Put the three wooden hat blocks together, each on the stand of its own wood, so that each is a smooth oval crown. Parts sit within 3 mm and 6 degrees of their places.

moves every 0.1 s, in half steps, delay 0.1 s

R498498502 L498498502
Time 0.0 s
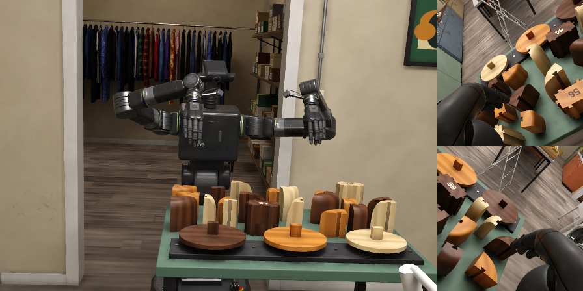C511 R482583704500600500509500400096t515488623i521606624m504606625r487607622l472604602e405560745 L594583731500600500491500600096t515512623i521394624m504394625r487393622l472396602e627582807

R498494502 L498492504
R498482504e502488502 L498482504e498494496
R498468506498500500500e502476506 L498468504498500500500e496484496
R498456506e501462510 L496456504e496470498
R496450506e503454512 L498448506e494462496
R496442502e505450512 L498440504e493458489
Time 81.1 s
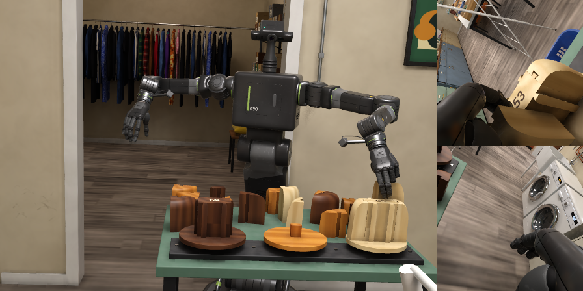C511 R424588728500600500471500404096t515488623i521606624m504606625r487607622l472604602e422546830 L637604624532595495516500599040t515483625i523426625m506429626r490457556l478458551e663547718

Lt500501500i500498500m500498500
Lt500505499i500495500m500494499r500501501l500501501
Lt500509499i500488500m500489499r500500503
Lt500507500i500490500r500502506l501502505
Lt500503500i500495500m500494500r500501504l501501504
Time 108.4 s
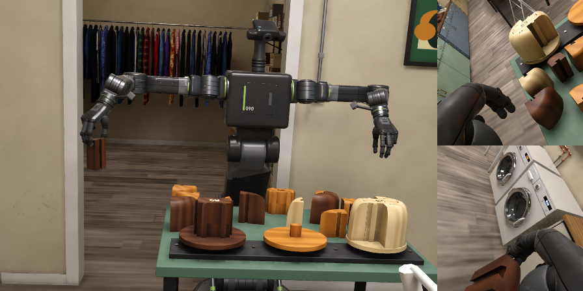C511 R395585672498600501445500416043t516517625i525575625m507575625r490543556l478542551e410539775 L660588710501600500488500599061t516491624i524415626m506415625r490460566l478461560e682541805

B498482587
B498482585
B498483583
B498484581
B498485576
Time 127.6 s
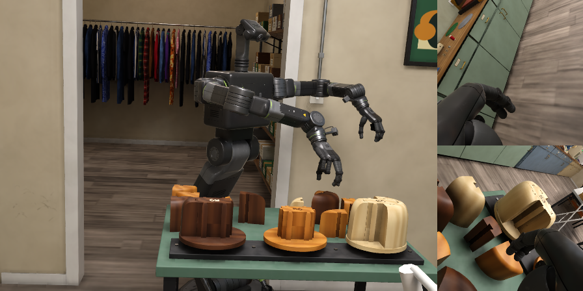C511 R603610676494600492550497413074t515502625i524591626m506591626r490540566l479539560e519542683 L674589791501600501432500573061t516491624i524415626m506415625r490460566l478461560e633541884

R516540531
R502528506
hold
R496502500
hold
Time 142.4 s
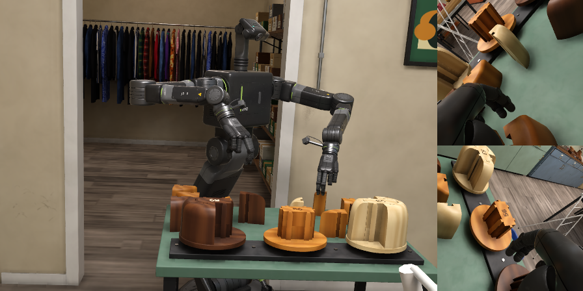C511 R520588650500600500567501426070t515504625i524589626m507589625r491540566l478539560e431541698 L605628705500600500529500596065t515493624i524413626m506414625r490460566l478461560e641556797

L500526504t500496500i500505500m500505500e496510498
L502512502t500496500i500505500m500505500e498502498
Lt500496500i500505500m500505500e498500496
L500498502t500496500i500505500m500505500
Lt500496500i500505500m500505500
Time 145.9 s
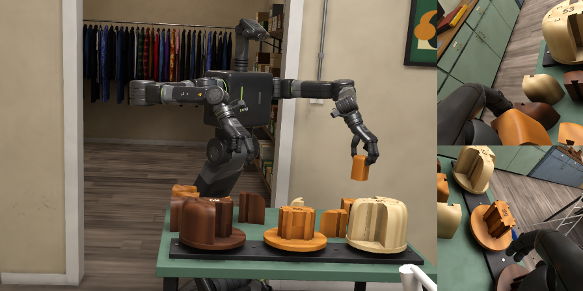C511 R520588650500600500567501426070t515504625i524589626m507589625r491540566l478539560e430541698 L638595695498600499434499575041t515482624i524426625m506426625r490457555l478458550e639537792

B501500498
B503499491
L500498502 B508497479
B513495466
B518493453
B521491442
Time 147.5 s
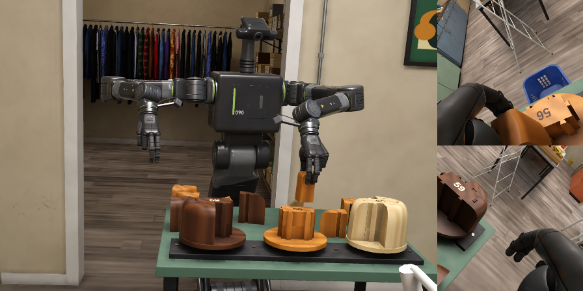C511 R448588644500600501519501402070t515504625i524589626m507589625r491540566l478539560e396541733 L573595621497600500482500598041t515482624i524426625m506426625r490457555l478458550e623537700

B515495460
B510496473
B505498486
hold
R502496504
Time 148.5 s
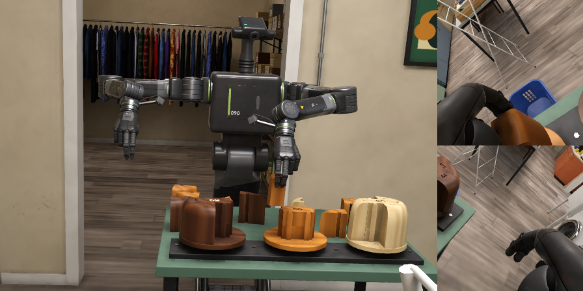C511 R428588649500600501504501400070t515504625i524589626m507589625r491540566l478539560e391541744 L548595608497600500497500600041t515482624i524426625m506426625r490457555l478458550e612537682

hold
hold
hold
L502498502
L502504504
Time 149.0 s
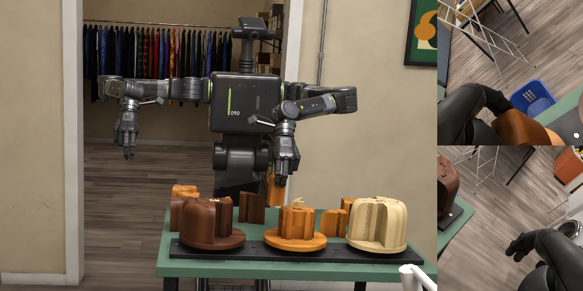C511 R428588649500600501504501400070t515504625i524589626m507589625r491540566l478539560e391541744 L548595608497600500497500600041t515482624i524426625m506426625r490457555l478458550e612537682

L502508506502500502500
L504510506
L504508504
L504508504
L502508502
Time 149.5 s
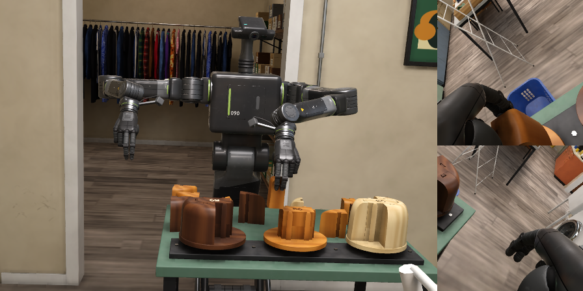C511 R428588649500600501504501400070t515504625i524589626m507589625r491540566l478539560e391541744 L548598609496600501497499600041t515482624i524426625m506426625r490457555l478458550e612539682

L502506502
L502504502
L502504502
L502506502
L502508502
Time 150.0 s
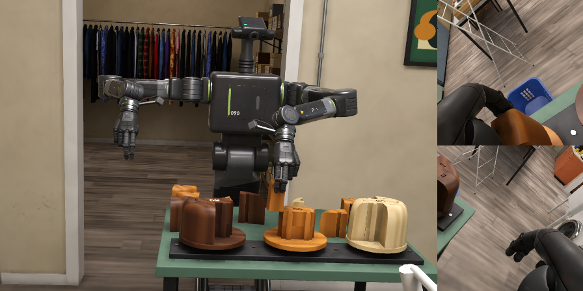C511 R428588649500600501504501400070t515504625i524589626m507589625r491540566l478539560e391541744 L548600609496600501497499600041t515482624i524426625m506426625r490457555l478458550e612540682

L502508502
L502506502
hold
hold
hold
L502514502
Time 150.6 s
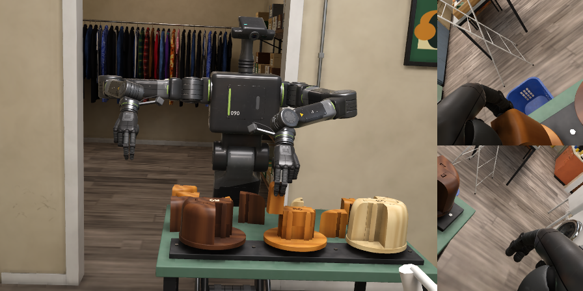C511 R428588649500600501504501400070t515504625i524589626m507589625r491540566l478539560e391541744 L548602609496600501497499600041t515482624i524426625m506426625r490457555l478458550e612541682

L502532502500500498500
L500554502
L500562502500500498500e484528495
L500566504500500498500
L500556502t502466490i499517496m499517495
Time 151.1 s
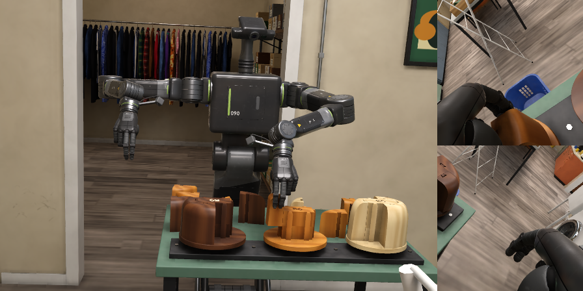C511 R428588649500600501504501400070t515504625i524589626m507589625r491540566l478539560e391542744 L548612609498600501497499600041t515482624i524426625m506426625r490457555l478458550e610546681

L502542504t501488498i500506499m500506499
L502526502t500501500i500499500m500499500
L502510502t500501500
Lt500501500i499498500m500498500
Lt500501500i500498500m500498500
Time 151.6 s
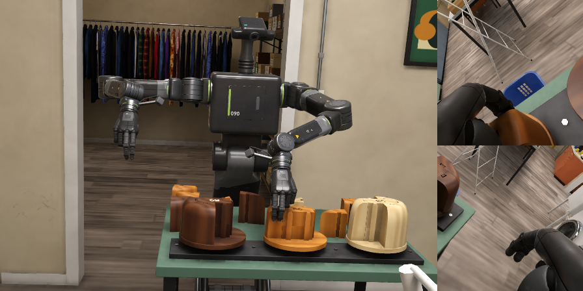C511 R428588649500600501504501400070t515504625i524589626m507589625r491540566l478539560e391542744 L548622609498600501497499600046t515485625i523424626m506423625r490457555l478458550e608551681

Lt500505500i500494500m500495500r500501501l500501501
L502498502t500510499i500490500m500490500r500501502l501503503
Lt500508500i500492500m500492500r500501505l500501504
Lt500503500i500496500m500496500r500501504l501502504
Lr500502506l500501505
L502494502i500501500r500500504
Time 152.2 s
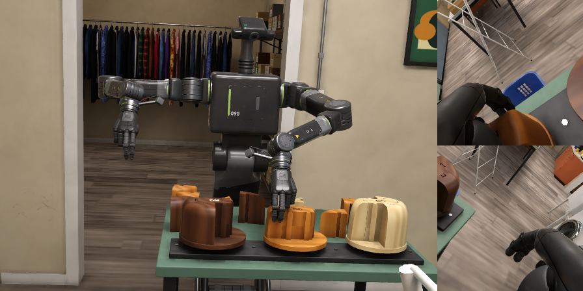C511 R428588649500600501504501400070t515504625i524589626m507589625r491540566l478539560e391542744 L548622609498600501497499600064t515493624i524415626m506415625r490458560l478460554e608551681

L502472504r499500503l500500503
L497444508500504500500r500500502
L491420519498514500500r500500502l501500502e516454501
L482414533498526500500t500503500i500497500m500497500e524446506
L475436544500534500500t500505500i500495500m500495500r500500501
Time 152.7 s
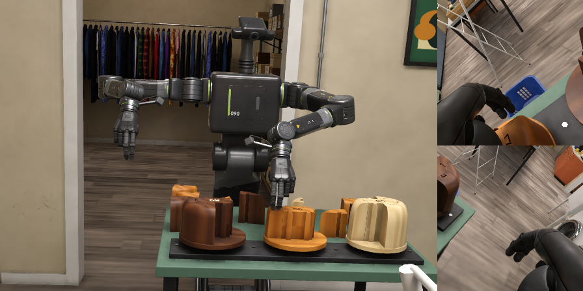C511 R428588649500600501504501400070t515504625i524589626m507589625r491540566l478539560e391542744 L546610611499600500503500600062t515492624i524415626m506415625r490459565l479461559e610546681

L470466550500540500500i500495500r500501501
L468492552500542500500
L466498550498542500500
L466506550500542502500
L466508552500542502500
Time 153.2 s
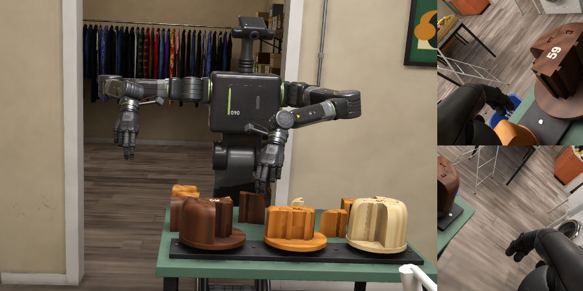C511 R428588649500600501504501400070t515504625i524589626m507589625r491540566l478539560e391541744 L538604623499600500537501593071t515496624i524410626m506410625r490460566l479461560e616541683

L470510552500542500500
L470512552498542500500e506500502
L468514552498542502500
L468514552500542502500
L468516552500542502500
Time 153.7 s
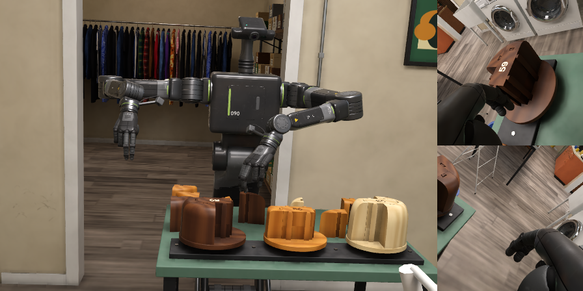C511 R428588649500600501504501400070t515504625i524589626m507589625r491540566l478539560e391542744 L530608635498600499568502574071t515496624i524410626m506410625r490460566l479461560e618543684

L468518552500542500500
L468520552500542500500
L466520550500540502500
L468522550500540502500
L468522552498542502500e484514495
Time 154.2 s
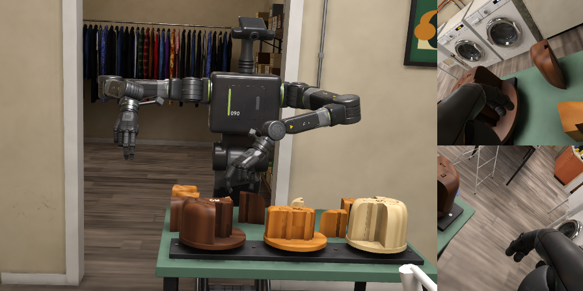C511 R428588649500600501504501400070t515504625i524589626m507589625r491540566l478539560e391542744 L521613647498600499589502545071t515496624i524410626m506410625r490460566l479461560e616546684

L468522552498542502500e476516492
L468524552500542502500e474520492
L471524548500540502500
L473520544500536502500
L482522529500524502500
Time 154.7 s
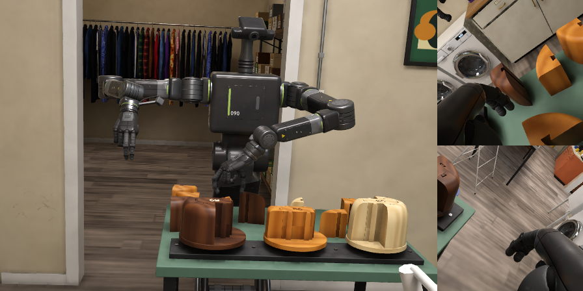C511 R428588649500600501504501400070t515504625i524589626m507589625r491540566l478539560e391542744 L513619658497600499599503514071t515496624i524410626m506410625r490460566l479461560e611551682

L491524517500512500500
L500518506500504500500
hold
hold
hold
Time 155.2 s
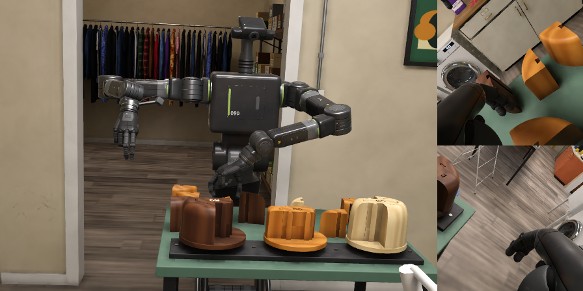C511 R428588649500600501504501400070t515504625i524589626m507589625r491540566l478539560e391542744 L511623662496600500600504502072t515496624i524410626m506410625r490460566l479461560e609555682

L502514502
L504532502t500497500i500502500m500503500
L504546502t500495500i500504500m500505500
L502544502
L502536502t500495500i500504500m500505500
L502522502t500496500i500504500m500505500
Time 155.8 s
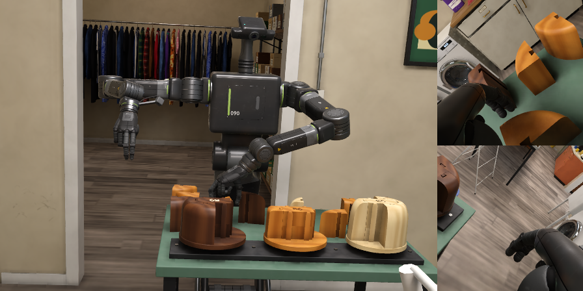C511 R428588649500600501504501400070t515504625i524589626m507589625r491540566l478539560e391542744 L511631662496600500600504502064t515493624i524413626m506414625r490460566l479461560e608560683

L502508500t500496500i500504500m500505500
L502502502t500496500i500504500m500505500
Lt500496500i500505500m500505500
Lt500496500i500505500m500500499
Lt500501500i500505500m500499500
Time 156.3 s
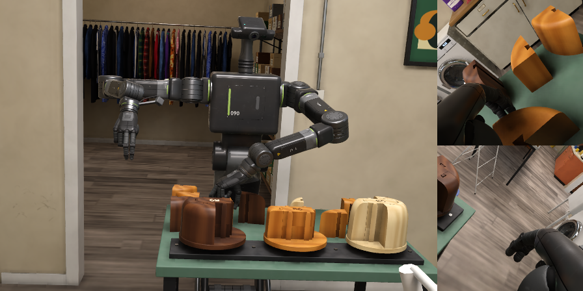C511 R428588649500600501504501400070t515504625i524589626m507589625r491540566l478539560e391542744 L511634662496600500600504502053t515487624i524419626m506420626r490460566l479461560e607563683

Li500505500
Lt501485498i499507499m500509499r500500499l500499499
Lt502468493i499515497m500517496r500500497l500500497
Lt504455486i498521495m500522493
Lt504457486i498521495r500500497l501500497
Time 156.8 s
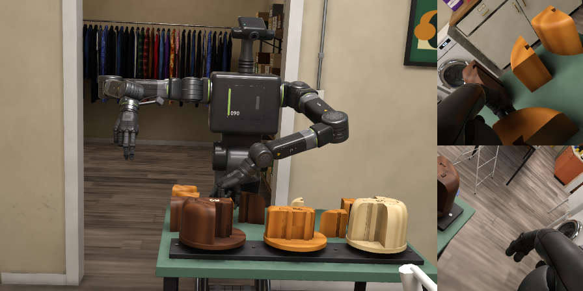C511 R428588649500600501504501400070t515504625i524589626m507589625r491540566l478539560e391542744 L511635662496600500600504502049t515486624i523423626m506422625r490460566l479461559e607563683

Lt504456485i498524494m499523493r500500497l501499497
L504486498500498500500r500500497e498486496
L509468491500494500500r500500497l500500498e508472497
L522444475500484502500r500500497l500500498e522458498
L537426457500472502500
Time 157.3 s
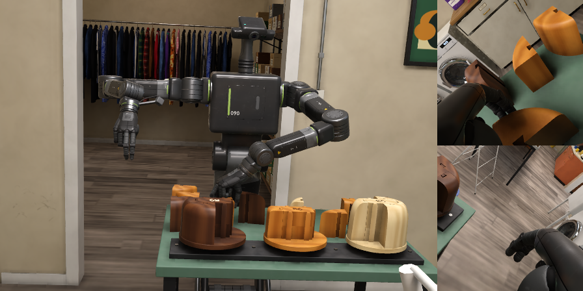C511 R428588649500600501504501400070t515504625i524589626m507589625r491540566l478539560e391541744 L511633662496600500600504503047t515485624i524424625m507422625r490460561l479460555e608560683

L546418443500464500500
L551416437500460500500i497523494r499499498l500499498
L548422439500460500500
L548424439500460502500
L548428439500460502500t505456484r500499499l500499499
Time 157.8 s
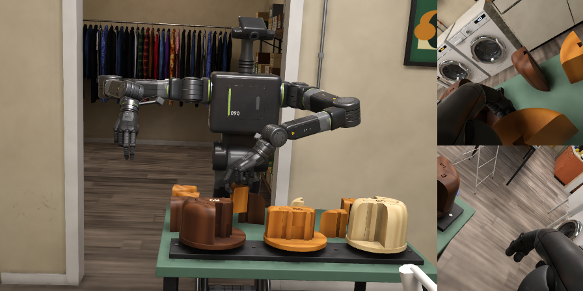C511 R428588649500600501504501400070t515504625i524589626m507589625r491540566l478539560e391542744 L522614648496600499594504533047t515485624i524424625m506422625r490459557l479459552e617548684

L551434437500460500500e521456510
L551438437498460500500e514458507
L550444439498460500500r500498499e510460507
L550450439500458500500
L550458439500458500500
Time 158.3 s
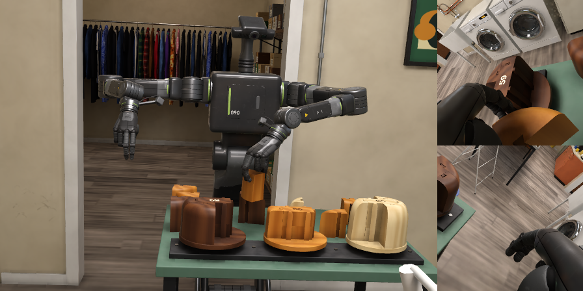C511 R428588649500600500504500400070t515504625i524589626m507589625r491540566l478539560e391541744 L534598632496600497577505563046t515484624i523424625m506422625r490458556l478459551e622537687

L549464437498460500500
L551476437498460500500
L550486439500460500500
L548492439500460500500
L548498439498460500500e484494493
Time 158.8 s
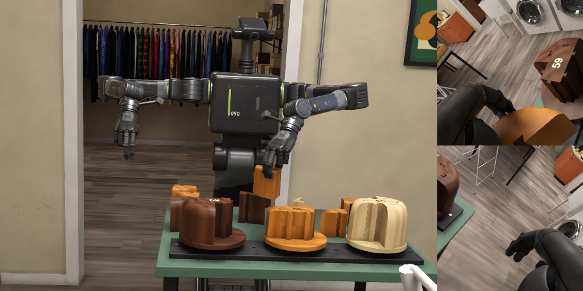C511 R428588649500600501504501400070t515504625i524589626m507589625r491540566l478539560e391542744 L546591616497600496550505586046t515484624i523424625m506422625r490457556l478458551e622534687

L550498439498460500500e481494491
L550498441498460500500
L546500445498464500500
L535506456498472500500
L522512473500482500500
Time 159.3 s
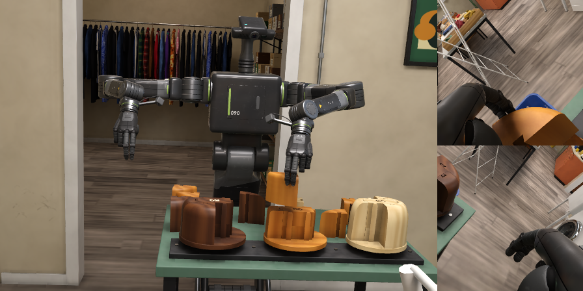C511 R428588649500600501504501400070t515504625i524589626m507589625r491540566l478539560e391541744 L558592601499600494519506598046t515484624i523424625m506422625r490457556l478458551e618534685

L511512491500492500500
L506506498
L502500502498500500500
hold
hold
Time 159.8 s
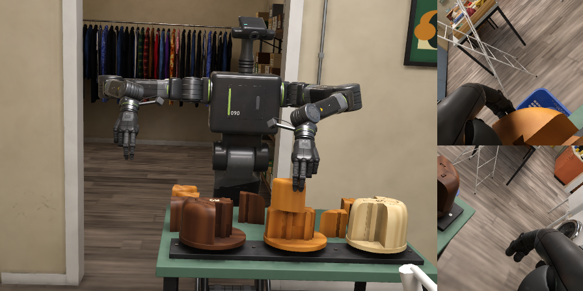C511 R428588649500600501504501400070t515504625i524589626m507589625r491540566l478539560e391541744 L561594597500600494510506599046t515484624i523424625m506422625r490457556l478458551e616535683

hold
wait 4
L500500504
L500504502500500502500
L502508502502500504500
L504508502
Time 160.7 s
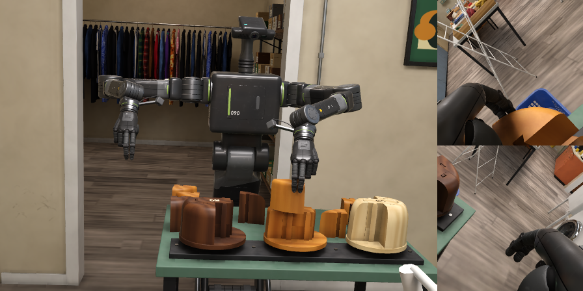C511 R428588649500600501504501400070t515504625i524589626m507589625r491540566l478539560e391541744 L561595597499600494510506599046t515484624i523424625m506422625r490457556l478458551e615536683

L504508502
L502506502500500502500
L502504502
L502502504
L502504502
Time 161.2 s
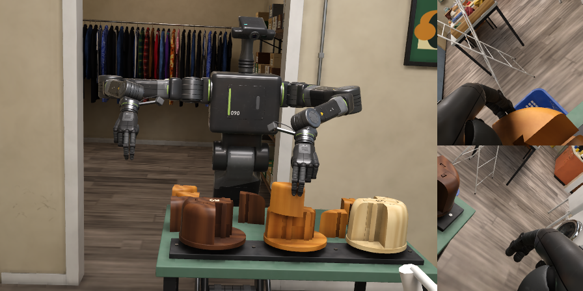C511 R428588649500600501504501400070t515504625i524589626m507589625r491540566l478539560e391541744 L561598597497600495510505599046t515484624i523424625m506422625r490457556l478458551e616538683

L502504502
L502506502
L502506502
L502508502
L502504502
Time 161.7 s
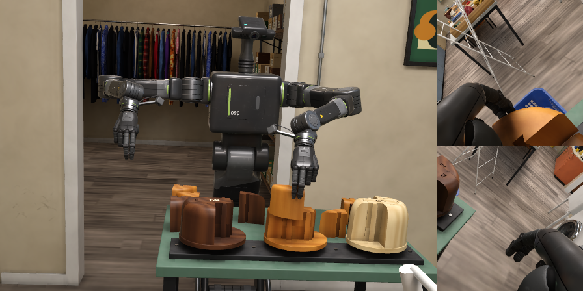C511 R428588649500600501504501400070t515504625i524589626m507589625r491540566l478539560e391541744 L561600597497600495510505599046t515484624i523424625m506422625r490457556l478458551e616539683

hold
hold
L502498502t503456484
hold
L502500502
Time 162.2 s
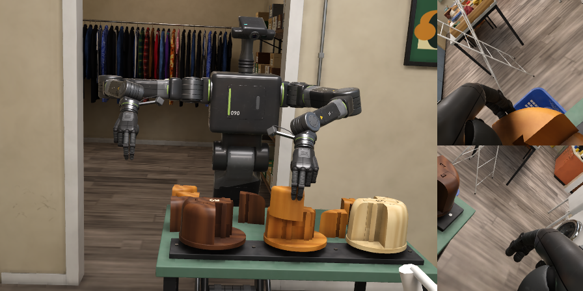C511 R428588649500600501504501400070t515504625i524589626m507589625r491540566l478539560e391541744 L561601597497600495510505599046t515484624i523424625m506422625r490457556l478458551e615539683

L502516502502500500500e494504498
L502532500504500500500e488514495
L502548500504500500500e486520495
L502550500t503468492i499516497m499517496
L502540502502500502500t501490499i500505499m500505499
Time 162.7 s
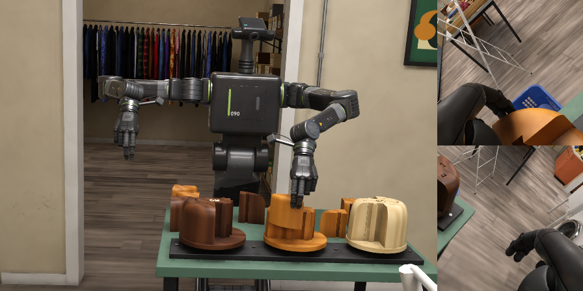C511 R428588649500600501504501400070t515504625i524589626m507589625r491540566l478539560e391542744 L561607597497600497511503599046t514484624i523424625m506422625r490457556l478458551e614542682

L502526502t500501500i500499500m500499500
L502508502t500501500i500499500m500499500
Lt500501500i500498500m500498500
Lt500501500i500498500m500498500
L504498502t500506500i500494500m500494500r500502502l500501501
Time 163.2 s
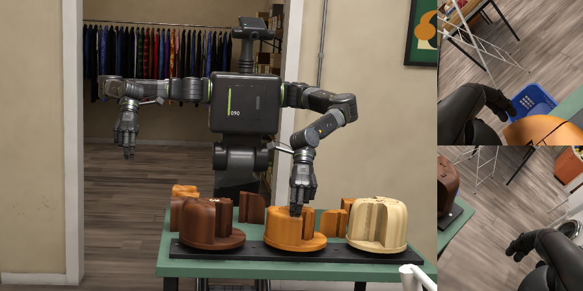C511 R428588649500600501504501400070t515504625i524589626m507589625r491540566l478539560e391542744 L560613596497600498510503599051t514487624i524422626m506420626r490457556l478458551e613545682

Lt501509500i500489500m500489500r500501504l500501503
Lt501507500i500492500m500492500r500503505l501503504
Li500496500m500497500r500501506l501501506
Lr500500504l500500504
L505488508500504500500t500499500r500500504l500500503
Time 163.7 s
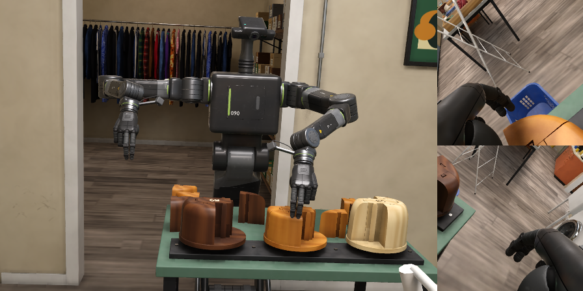C511 R428588649500600501504501400070t515504625i524589626m507589625r491540566l478539560e391542744 L561613596497600498510502599068t515495625i524412626m506411626r490460562l479461556e613545682

L515472519500508500500t500499500l500500502
L531466540500518500500r500500502
L551476566500530500500r500500502l500500502
L566488583500538500500t500498500i500501500m500501499r500500501l500500501
L570494589500540500500t500492500i500504500m500504499r500500499l501500499e598488563
